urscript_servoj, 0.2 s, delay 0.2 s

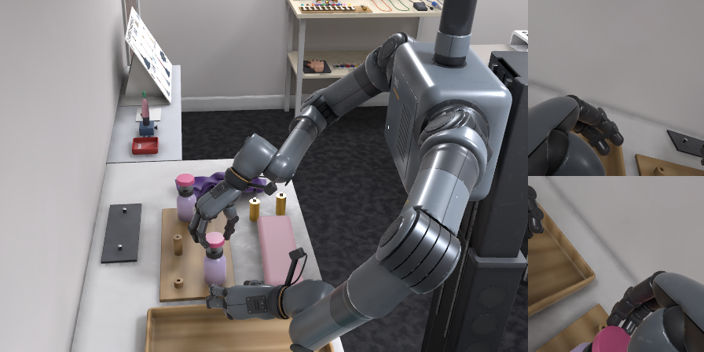R joints 33 37 -61 113 17 -68 51, 515 0 140, 1 0 -100, 91 42 1, 39, tips 16 20 123, 26 73 124, 6 76 124, -14 43 56. L joints 54 80 -111 108 -76 -37 -134, 472 168 133, 30 -81 -50, -94 -34 0, 56, tips 17 -10 124, 27 -82 125, 6 -83 124, -13 -40 67. Torso joints 755. Base. Camera 438 1154 1002, -2 -86 -51, -100 1 2
servoj([0.5786, 0.6388, -1.0659, 1.9782, 0.3022, -1.1906, 0.8970]) # right
rq_move(152) # right
set_thumb([0.016, 0.020, 0.123]) # right
set_index([0.026, 0.073, 0.124]) # right
set_middle([0.006, 0.076, 0.124]) # right
set_ring([-0.014, 0.043, 0.056]) # right
servoj([0.9438, 1.3963, -1.9333, 1.8920, -1.3314, -0.6476, -2.3327]) # left
rq_move(107) # left
set_thumb([0.017, -0.010, 0.124]) # left
set_index([0.027, -0.082, 0.125]) # left
set_middle([0.006, -0.083, 0.124]) # left
set_ring([-0.013, -0.040, 0.067]) # left
set_torso([0.755])
set_base([0.000, 0.000, 0.0000])

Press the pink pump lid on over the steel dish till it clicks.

servoj([0.5954, 0.6553, -1.0678, 2.0020, 0.3261, -1.2098, 0.9068]) # right
rq_move(192) # right
set_thumb([0.021, 0.057, 0.110]) # right
set_index([0.025, 0.055, 0.120]) # right
set_middle([0.006, 0.056, 0.118]) # right
servoj([0.9444, 1.3992, -1.9334, 1.8961, -1.3310, -0.6477, -2.3341]) # left
rq_move(106) # left
set_index([0.027, -0.083, 0.125]) # left
set_base([0.000, 0.000, -0.0003])
